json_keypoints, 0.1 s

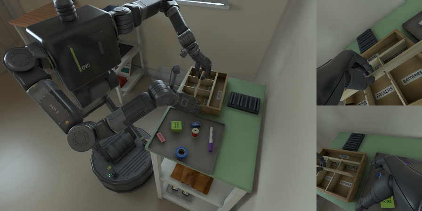R 421 206 967, -44 56 -70, 89 37 -26, 96, tips 15 -12 123, 21 106 124, 4 106 125, -13 107 122, -28 104 102. L 349 437 911, 1 -5 -100, -94 -33 1, 0, tips 15 -39 125, 21 -54 124, 3 -54 125, -10 -40 66, -21 -40 59. Base. Camera 739 -277 1565, -48 46 -74, 73 68 -5
{"right": {"points": [473.4, 138.5, 1051.1, 369.1, 183.8, 981.6, 472.4, 227.3, 951.7], "thumb": [14.9, -12.0, 123.1], "index": [21.1, 105.6, 124.2], "middle": [3.9, 106.3, 125.3], "ring": [-12.5, 106.7, 121.6], "little": [-28.2, 104.4, 102.2]}, "left": {"points": [348.5, 442.8, 1030.8, 339.6, 433.5, 911.1, 358.8, 440.2, 910.9], "thumb": [14.8, -39.0, 124.6], "index": [21.3, -54.4, 123.8], "middle": [3.2, -54.2, 125.2], "ring": [-10.0, -40.2, 66.1], "little": [-21.3, -39.6, 59.1]}, "base": [0.0, 0.0, 0.000]}

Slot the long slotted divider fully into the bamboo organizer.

{"right": {"points": [473.5, 138.6, 1051.0, 369.2, 183.8, 981.5, 472.4, 227.3, 951.5]}, "left": {"points": [334.3, 439.4, 1023.8, 325.4, 428.9, 904.1, 344.5, 435.5, 903.8], "thumb": [15.1, -50.2, 120.7], "index": [20.4, -48.5, 121.6], "middle": [3.9, -49.6, 123.4], "ring": [-10.0, -40.2, 65.7], "little": [-21.0, -39.6, 59.2]}, "base": [-0.1, 0.0, 0.000]}
